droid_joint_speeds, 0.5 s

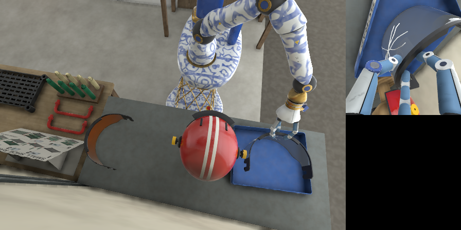R joints -65 34 -9 103 -38 32 86, 426 404 148, 49 3 -87, 87 6 49, 35, tips 0 -12 148, 25 21 150, -25 20 150. Torso joints 514. Base. Camera 755 22 1012, -35 -11 -93, -20 98 -4

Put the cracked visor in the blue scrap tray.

[-0.03, 0.08, -0.04, 0.01, -0.04, -0.08, 0.07, 0.86, 0.000, 0.000, 0.000, 0.000, 0.000, 0.000, 0.000, 0.000, 0.000, 0.000, 0.000, 0.000, 0.000]
